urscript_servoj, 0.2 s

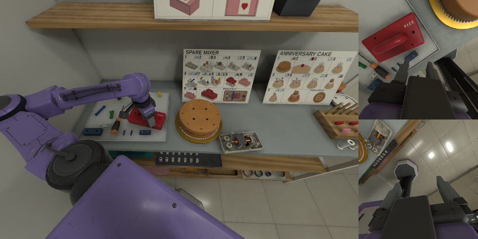R joints 162 74 57 118 8 -152 109, 341 -319 375, 0 0 -100, 0 -100 0, 94. L joints 83 98 97 139 -55 -108 57, 332 337 125, 1 0 -100, -32 -95 0, 46. Torso joints 779. Base. Head 31 55. Camera 112 37 624, 49 29 -82, 52 -86 0
servoj([2.8359, 1.2859, 0.9983, 2.0556, 0.1432, -2.6502, 1.9108]) # right
rq_move(0) # right
servoj([1.4478, 1.7022, 1.6853, 2.4291, -0.9680, -1.8801, 1.0006]) # left
rq_move(131) # left
set_torso([0.779])
set_base([0.000, 0.000, 0.0000])
set_head([0.5415, 0.9622])

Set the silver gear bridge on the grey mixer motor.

servoj([2.8316, 1.2896, 1.0001, 2.0603, 0.1358, -2.6465, 1.9088]) # right
servoj([1.4831, 1.9439, 1.6314, 2.4056, -0.9797, -1.8601, 0.5862]) # left
set_torso([0.781])
set_base([0.000, 0.000, 0.0002])
set_head([0.5393, 0.9617])
